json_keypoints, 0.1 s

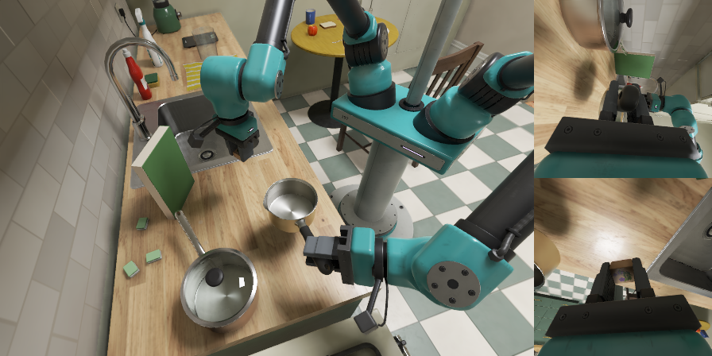R 686 -105 153, 0 0 -100, 16 -99 0, 30. L 750 195 142, 53 -81 -24, -2 -29 96, 17. Camera 920 319 587, -38 -54 -75, -75 65 -8
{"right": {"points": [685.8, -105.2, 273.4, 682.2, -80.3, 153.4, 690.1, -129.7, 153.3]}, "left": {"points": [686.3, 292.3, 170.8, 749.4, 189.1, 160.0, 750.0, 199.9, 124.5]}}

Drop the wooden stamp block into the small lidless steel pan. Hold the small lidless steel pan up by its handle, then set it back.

{"right": {"points": [686.5, -91.0, 283.4, 685.3, -80.9, 163.4, 688.4, -100.6, 163.4]}, "left": {"points": [686.3, 292.2, 170.7, 749.5, 191.5, 152.0, 749.8, 197.2, 132.8]}}
